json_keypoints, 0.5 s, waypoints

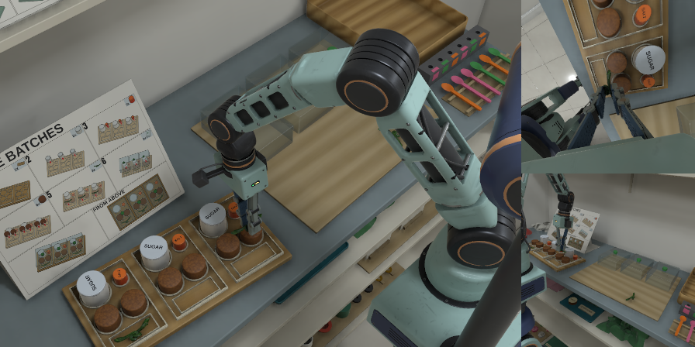R 412 174 117, -15 0 -99, 98 -10 -15, 16. Base. Camera -168 673 1251, 46 -42 -79, -67 -74 0
{"arm": {"points": [430.2, 173.5, 235.3, 394.1, 175.5, 119.4, 429.6, 172.0, 114.0]}, "base": [0.0, 0.0, 0.000]}

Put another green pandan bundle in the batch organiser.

{"arm": {"points": [422.4, 309.4, 213.2, 383.8, 313.4, 98.4, 415.9, 309.3, 92.2]}}
